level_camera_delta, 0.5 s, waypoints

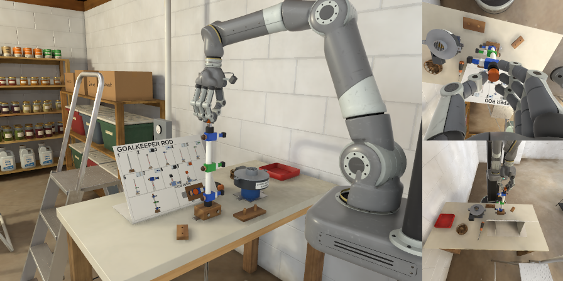R 0 151 1096, -4 100 2, -67 -1 -74, 22, tips 0 -22 176, 30 18 177, 0 24 179, -30 17 177. Base. Camera 546, 1 22 98, 100 -2 0

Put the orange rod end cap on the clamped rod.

R501515500501501500485t500503499i500500500m500493498r500500500 B500500500
